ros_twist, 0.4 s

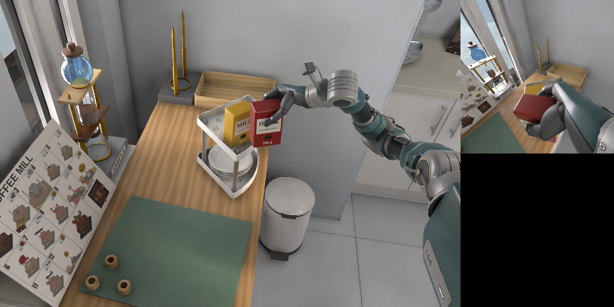R 441 -413 345, 66 22 -72, 27 -96 -4, 46, tips 15 14 124, 21 75 125, 4 75 125, -13 75 121, -28 74 109. Base. Camera 527 436 993, 0 -73 -69, -100 -5 5

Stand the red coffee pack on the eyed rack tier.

twist: {linear: {x: -0.055, y: -0.248, z: 0.045}, angular: {x: 0.04, y: -0.11, z: -0.09}}
gripper: {position: 0.031}
thumb: {thumb_x: 0.000, thumb_y: 0.000, thumb_z: 0.000}
index: {index_x: 0.000, index_y: 0.000, index_z: 0.000}
middle: {middle_x: 0.000, middle_y: 0.000, middle_z: 0.000}
ring: {ring_x: 0.000, ring_y: 0.000, ring_z: 0.000}
little: {little_x: 0.000, little_y: 0.000, little_z: 0.000}
cmd_vel: {linear: {x: 0.000, y: 0.000}, angular: {z: 0.000}}
